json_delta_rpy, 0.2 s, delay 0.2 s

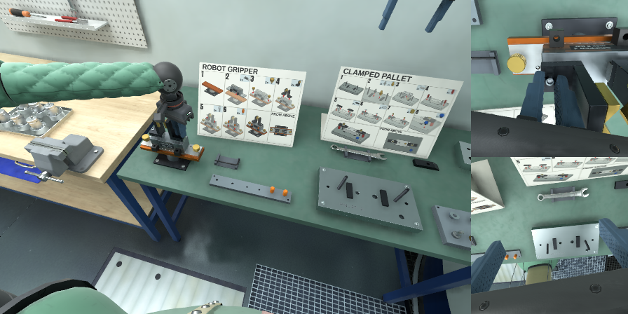R 860 -349 1328, 0 0 -100, 0 -100 0, 110. L 677 289 1015, -1 0 -100, 36 93 0, 13. Base. Head 8 49. Camera 142 12 1556, 64 10 -76, 15 -99 0

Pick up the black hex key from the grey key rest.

{"left": {"position": {"x": -2.1, "y": -16.5, "z": 11.2}, "rotation": {"roll": -0.2, "pitch": -0.7, "yaw": 1.0}}}
